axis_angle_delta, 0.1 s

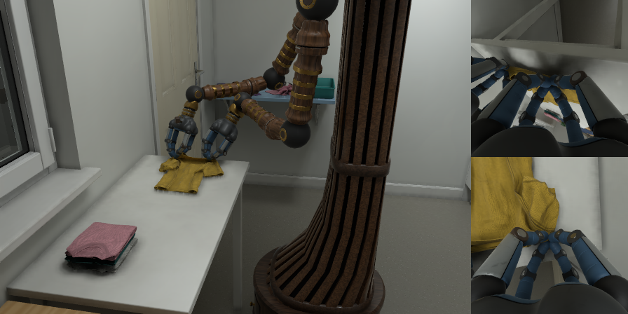R 665 -32 834, 25 43 -87, 68 -72 -16, 8, tips 0 -16 178, 11 -1 176, 0 12 177, -12 0 177. L 509 -31 836, 47 39 -79, -63 -48 -61, 6, tips 0 14 176, 8 1 173, 1 -12 175, -13 -1 175. Base. Camera 82 1592 1521, 17 -91 -38, -98 -18 -1

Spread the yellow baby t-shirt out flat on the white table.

right position: 0.2 -0.1 0.1; rotation: -1.00 -0.02 0.00 7.1; gripper: 2.2; thumb: 0.0 -0.6 0.1; index: 1.1 0.1 0.2; middle: 0.0 1.0 0.2; ring: -1.0 0.0 0.2
left position: 0.2 -0.1 0.1; rotation: -1.00 0.02 0.00 7.1; gripper: 2.4; thumb: 0.0 1.0 0.2; index: 1.5 -0.1 0.6; middle: -0.1 -1.2 0.4; ring: -1.1 0.1 0.3
base: 0.0 0.0 0.0
